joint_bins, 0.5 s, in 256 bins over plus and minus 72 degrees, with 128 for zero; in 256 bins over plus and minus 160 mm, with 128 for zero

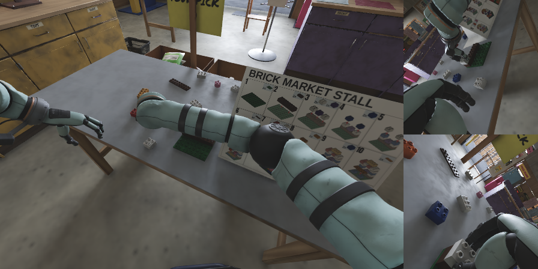R joints 89 9 -65 64 73 -131 137, 614 19 832, 4 -20 -98, 87 -48 14, 26, tips 14 19 104, 17 57 105, 4 57 105. L joints 67 88 -54 101 136 -65 -26, 521 301 891, 0 0 -100, -43 91 0, 51, tips 13 -7 104, 18 -71 105, 3 -71 105. Torso joints 163. Base. Camera 201 -4 1271, 64 -6 -77, -7 -100 2

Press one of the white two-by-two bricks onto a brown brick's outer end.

126 131 129 132 128 129 128 35 128 128 128 128 128 128 128 128 128 128 128 128 128 128 128 128 161 128 128 128 128 128 128 128 128 128 128 128 128 128
